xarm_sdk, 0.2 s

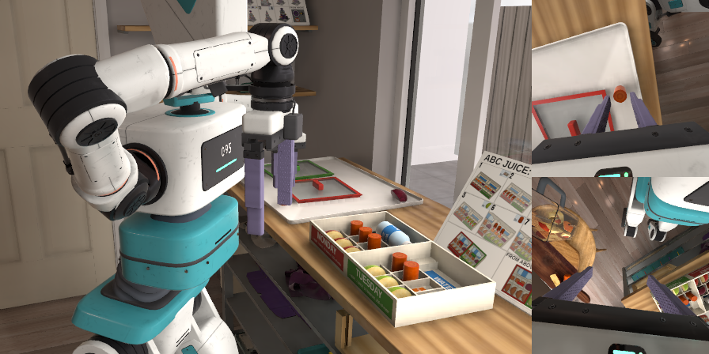R 316 -197 1098, 0 0 -100, 0 100 0, 128. L 73 611 877, 0 0 -100, -81 -59 0, 46. Base. Camera 578 -937 1394, -33 90 -29, 94 34 0
right.set_servo_cartesian([315.6, -197.2, 1098.1, 180.0, 0.0, -180.0])
right.set_gripper_position(850)
left.set_servo_cartesian([73.5, 610.7, 877.2, -179.9, 0.1, -53.6])
left.set_gripper_position(305)
base.move(0.0, 0.0, 0.0)

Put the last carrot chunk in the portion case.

right.set_servo_cartesian([315.7, -197.1, 1098.1, 180.0, 0.0, -180.0])
left.set_servo_cartesian([74.1, 610.7, 875.4, -179.9, 0.2, -53.6])
